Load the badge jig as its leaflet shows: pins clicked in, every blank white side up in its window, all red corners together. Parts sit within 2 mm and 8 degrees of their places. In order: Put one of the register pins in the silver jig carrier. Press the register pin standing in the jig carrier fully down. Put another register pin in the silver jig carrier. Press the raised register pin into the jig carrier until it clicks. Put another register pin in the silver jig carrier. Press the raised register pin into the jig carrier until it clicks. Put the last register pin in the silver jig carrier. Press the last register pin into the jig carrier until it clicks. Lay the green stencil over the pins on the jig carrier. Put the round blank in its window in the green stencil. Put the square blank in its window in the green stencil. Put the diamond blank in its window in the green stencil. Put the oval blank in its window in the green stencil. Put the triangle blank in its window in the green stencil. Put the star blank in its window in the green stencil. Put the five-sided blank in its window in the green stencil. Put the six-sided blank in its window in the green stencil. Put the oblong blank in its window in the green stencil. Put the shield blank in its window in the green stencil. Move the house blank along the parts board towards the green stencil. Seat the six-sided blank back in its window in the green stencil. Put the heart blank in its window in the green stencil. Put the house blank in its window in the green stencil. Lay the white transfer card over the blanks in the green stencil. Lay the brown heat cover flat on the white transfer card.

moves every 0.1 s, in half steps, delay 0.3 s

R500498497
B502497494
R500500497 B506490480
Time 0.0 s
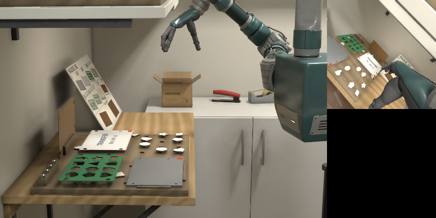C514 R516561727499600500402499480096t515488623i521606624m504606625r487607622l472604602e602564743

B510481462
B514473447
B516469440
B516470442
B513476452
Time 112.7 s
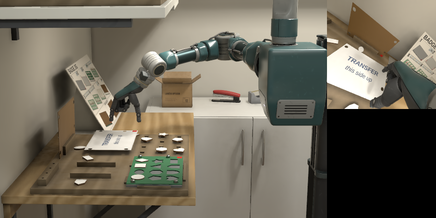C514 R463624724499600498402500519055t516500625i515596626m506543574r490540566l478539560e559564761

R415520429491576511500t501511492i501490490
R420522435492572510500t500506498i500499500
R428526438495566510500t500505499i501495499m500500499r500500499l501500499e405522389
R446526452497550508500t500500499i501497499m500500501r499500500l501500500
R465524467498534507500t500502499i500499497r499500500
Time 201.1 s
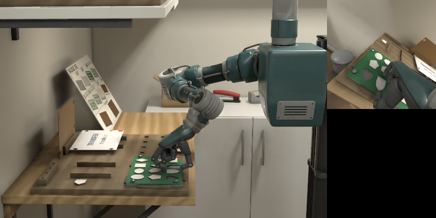C514 R505639627499599490400500502028t516516607i517573607m507545562r490542556l478542551e510590712

R381500478507504499500i497515507
R380498474504502499500i499505501m500499503r500499502l500499502
R384490473506502500500i500498499m500498507r500499504l500499503e485480465
R387490473506504500500m500499508r501497505l501498506e483476454
R383490471504504502500t499501500m500499507r500499506l501499503
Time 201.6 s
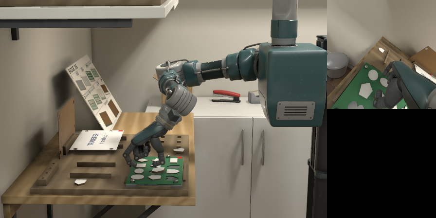C514 R482636623499600494400500504029t517518607i516578609m507545563r490542556l478542551e507584708

R387494473504502502500m500500505r500500504
R395498476504502502500r500501503l500500502
R415504480r500500502
R439510483501502501500m500500501r500500502e495500456
R464514490l500500502
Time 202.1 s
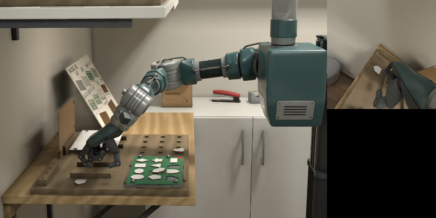C514 R451634617501600499400501507026t516519607i516575608m507543573r490540563l478540556e503580696

R485512495r500500501
R497510497
R503504497501500501500l501499501
hold
R501500499
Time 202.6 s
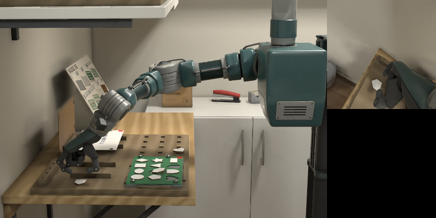C514 R439637614501600500400501508025t516519607i516575608m507543574r490540566l478540559e502580687

hold
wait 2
R503508500500502500500t500501500i500499500
R503518500500504500500t501504499i501495499m500500499r500500499l500500499
R503524500500504500500t500502500i500498500m500501500r500500501l501500500
R501524499t500503499i500497499r500500499l500500499
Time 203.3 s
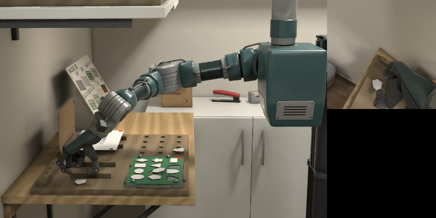C514 R439638614500600500400500508025t516519607i516575608m507543574r490540566l479539560e502581686

R501518499t501508498i501492498m500500498r500500498l500500498
R503512497t501500500i500499500m500500501r500500501l500500501
Rt501502499i501496499m500500499r500500499l501500500
R501502499t500496501i499504501m500500502r500500502l500500502
Rt500496502
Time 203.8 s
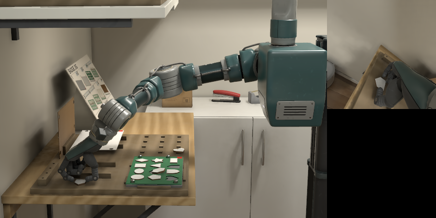C514 R439643614500600500401500510016t517525605i517568606m507544573r490540564l479539558e502584685

Rr500500501
Rt500496503
R501502499501502501500
Rt500500501
R503498497t501506499i501495500
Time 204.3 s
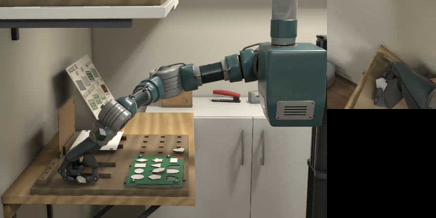C514 R439643614500600500401500510020t517522606i517571607m507544574r490540566l479539560e503584685

hold
hold
Ri500497500
Rt499498499i500499500m500500499l500500499
Rt499501499i500497499m500500498r500500498l500500498
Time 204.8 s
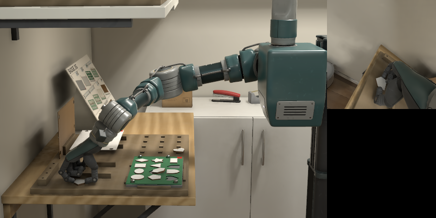C514 R439644614500600501401500511015t517525607i518567607m507544575r490540566l478539560e503585685

Rm500500497r500500497l501500497
Rt500503499i500496499m500500497r500500497
Rt501504499i501495499m500500497r500500497l501501497
Rt501504498i501494498m500500497r500500497
Rt500505498i501493498m500500497r500500497l500500498
Rt500506498m500500497r500500497l500500498
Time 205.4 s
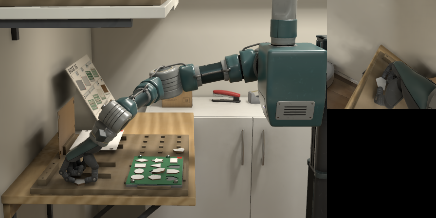C514 R439644614500600501401500511014t517525606i517566607m507544572r490540564l479539557e503584685

R501496499
R503490500m500500497r500501497l500501498
R503482500
R503476497
R503472497i501493497m500501498r499501498l500501498
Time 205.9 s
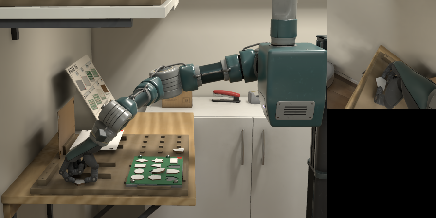C514 R439643614500600501401500511014t517526607i517566608m507544567r490540560l479540554e503584685

R511472498500506500500e497482500
R526474499500520500500
R543482497500534500500m500501499r500502499
R558494493500544500500
R563506492500546500500
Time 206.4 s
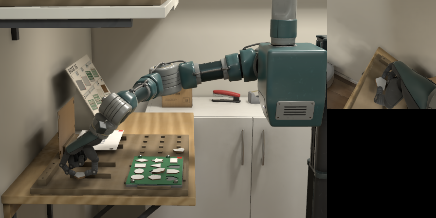C514 R440638614500600500401500513015t517526607i517566608m507544564r490541557l478541551e502581685

R553518493500540500500
R536524495501528499500
R519528497501514499500e502512482
R506526497
R501520499
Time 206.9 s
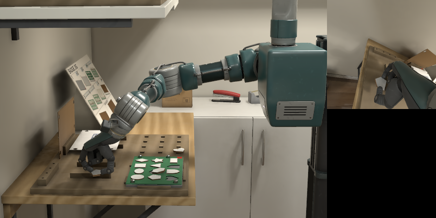C514 R453637613499600499411500547015t517526607i517566608m507545563r490543556l478541551e502583680

R503514500
R503508500
hold
R501502499
hold
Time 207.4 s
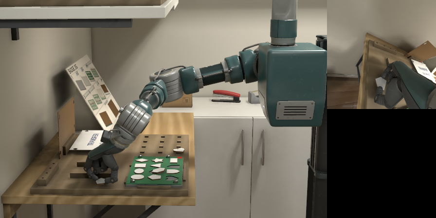C514 R455643613500600500415500552015t517526607i517566608m507545563r490543556l478541551e503586678

hold
Rt500505498i501494498
Rt500502499i500498499
Rt500499500i500501500
hold
Rt500497500i500502500
Rt500497500i500503500
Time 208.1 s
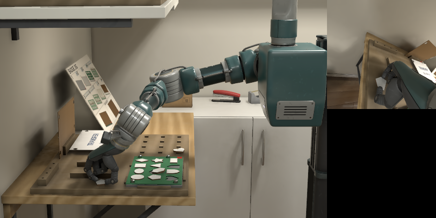C514 R455644613500600500414500552016t517525607i517567608m507545563r490543556l478541551e503586678

Rt499497500i499504500m500500501
Rt500499500m500499505r500498504l500500503
Rm500498507r500499504l500499503
Rm500498508r500498507l501498506
R503496500m500500505r500500504l500499504
R503490500m500500504r500500504l500500503
R503484500r500500502l500500502
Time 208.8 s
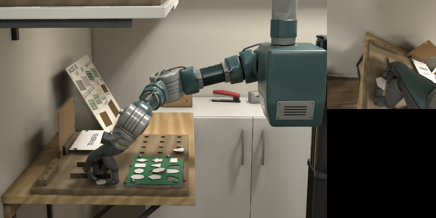C514 R455644613500600500414500552020t517522607i517571608m507544567r490542559l478541553e503586678

R508478500500494500500r500500502
R514474504497486500500
R529472511497470500500r500499501l501500501
R544476519496456498500r500499501
R558480523493442498500e508484592
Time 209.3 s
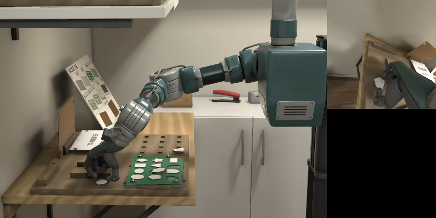C514 R455641613500600500414500550020t517522607i517571608m507543574r490541564l478540558e503585679

R567484526492432497500r500500501l500499501e517484609
R572486529492426494500e525486609
R572488529493426493500e532490601
R572488526493426493500e536490594
R570488523493426490500e537486583
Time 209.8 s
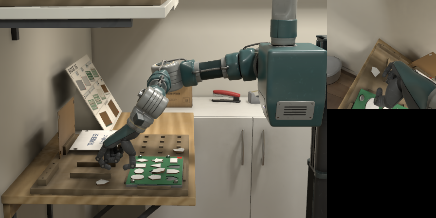C514 R467635618502600495400502509020t517522607i517571608m507543574r490540566l479539559e504581700

R565490522496430490500
R558496520498436491500
R546504515496450493500
R532512509497466494500
R520514504499482496500
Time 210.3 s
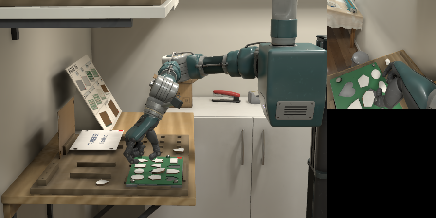C514 R486632625512599496417508445020t517522607i517571608m507543574r490540566l479539560e513578723

R508512500
R501508499
hold
hold
hold
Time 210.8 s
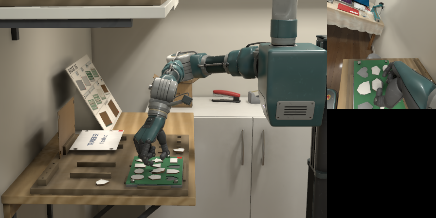C514 R494634628517599498435510424020t517522607i517571608m507543574r490540566l479539560e516579729

hold
R504510499500500503500t499497499i500503499
R504518499498502504500
R507524499497502503500
R507524499497502503500t500499500i500501500
R506520497
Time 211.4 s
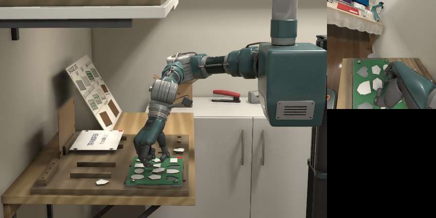C514 R494636628516599498435509425022t517521606i517573608m507543574r490540566l479539560e517579729

R503512497
hold
hold
hold
Rt500504500i500495500
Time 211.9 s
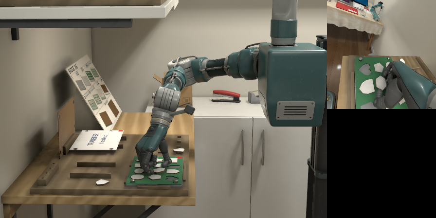C514 R494641628515599496434507425024t516519606i517574607m507543574r490540566l479539560e518583729

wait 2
Ri500497500
Rt500499500i500499500
Rt500501499i500498499r500500499l500500499
Rt501503499i501496498m500500497r500500497l501500497
Rt501505499i501495498
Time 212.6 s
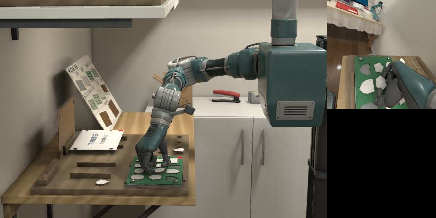C514 R494641628515599496434507425019t516523606i517570607m507543574r490540566l479539560e518583729

Rm500500497r500500497l501501497
Rt500506498i501493498m500500497r500500497l501501497
Rm500500497
Rm500500497r500500497l500500498
Rm500500497r500500497l500500498
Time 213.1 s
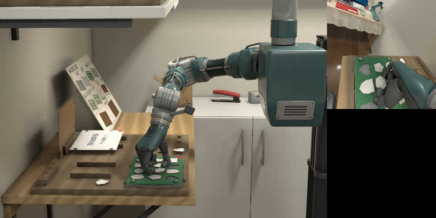C514 R494641628515599496434507425018t517523607i517569607m507544571r490540563l479539557e518583729

hold
R503498497m500500497r500501497l500501498
R502494496501492501500
R502490496500480503500e496480498
R500488497500464503500m500501498r499501499l500501499
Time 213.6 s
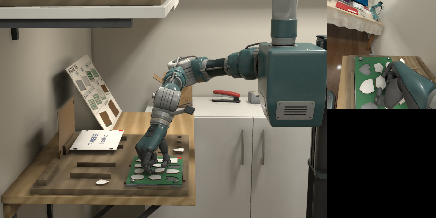C514 R494641628515599496434507425018t517523607i517569607m507544566r490540559l479540553e518583729

R500490497501448504500
R500494497500434506500
R500496497500426506500r500501499
R500496497498422507500
R502496496497420508500
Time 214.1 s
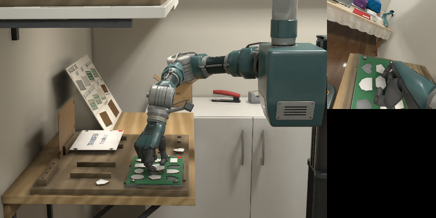C514 R494639628513599500454506411018t517523607i517569608m507544563r490542557l478541551e517579729

R502498496495420507500
R500498497496420504500
R499498499496422504500
R499498499494422505500e478510452
R501500499494428503500
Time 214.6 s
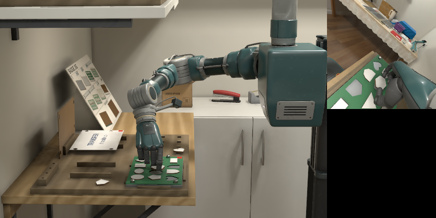C514 R494638628505600505522504403019t517523607i517569608m507545563r490542556l478541551e513581723

R501502499496440501500
R501506499496458501500
R500506500499476501500
R501504499500490500500
hold
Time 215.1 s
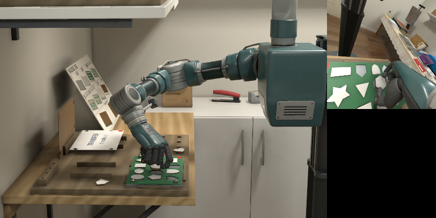C514 R493638628500600501578501437019t517523607i517569608m507545563r490542556l478541551e508585711

hold
R501500499501500501500
hold
hold
R500502497
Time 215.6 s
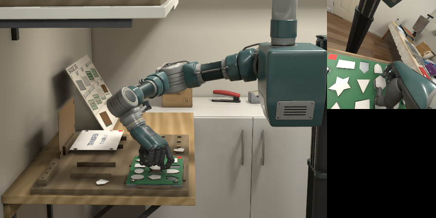C514 R493639628500600500584500446019t517523607i517569608m507545563r490542556l478541551e507585709

R500506497501502499500
R500508497503502497500e497496494
R502508496
R500504494501502501500
R502506496
hold
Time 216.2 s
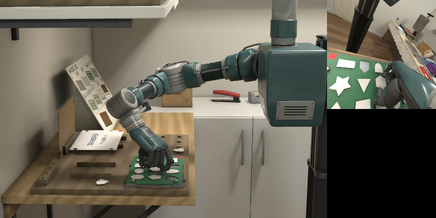C514 R492640628500600501584500445019t517523607i517569608m507545563r490542556l478541551e507585708

R503504500
hold
hold
Rt498506498r500501500
hold
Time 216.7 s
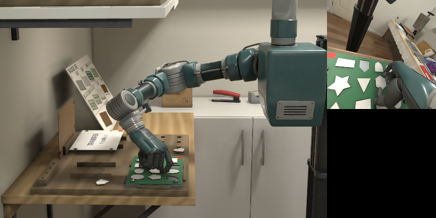C514 R492642628500600501583501445019t517523607i517569608m507545563r490542556l478541551e507585708

hold
Rt500503499i500496499
Rt501500500i500499500r500499500
Rt501499500i500501500
Rt501498500i500502500
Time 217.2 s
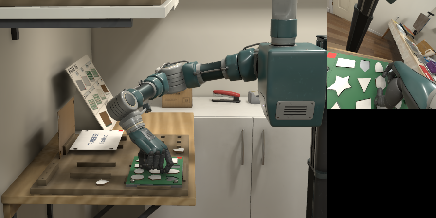C514 R492642628500600501583501445018t516523607i517569608m507545563r490543556l478541551e507585708

Rt500497500i500503500
Rt500498500
hold
Ri500501500
Ri500501500
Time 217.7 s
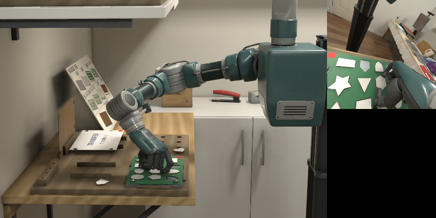C514 R492642628500600501583501445021t517522607i517571607m507545563r490542556l478541551e507585708

R503498497
R503494497
R501488499m500499502r500500502l500499501
R504482507500498500500m500499506
R510476520500496500500m500498507r500498506l500498505
R518474543500492500500m500499507r500499504
R526478568500486500500m500500506
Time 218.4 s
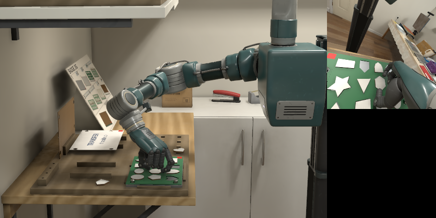C514 R492641628500600501583501445023t517521607i517573607m507544563r490542557l478541551e507585708

R533484591500482500500r500500502l501500502e532486571
R538488605500480500500r500500502l501500502e542482583
R542488613500478500500
R544490614500478497500r500500502l500500502
R541492608500478497500r500500502l500500502
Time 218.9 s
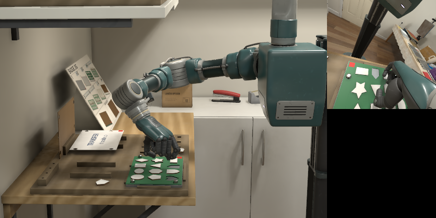C514 R497635642499600501588501453022t517521607i517573607m507543573r490541562l478539556e512582720

R539496600500480500500e559486565
R534504583500482500500r500499502
R525510561501488499500
R515514535501492499500
R505514514
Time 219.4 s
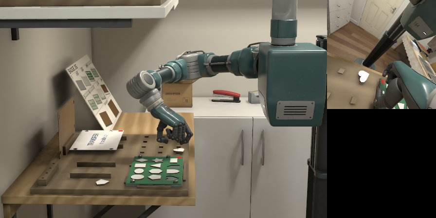C514 R508633671499600499596501471022t517521607i517573607m507543574r490541565l479539559e527579741

R501510501
hold
hold
hold
hold
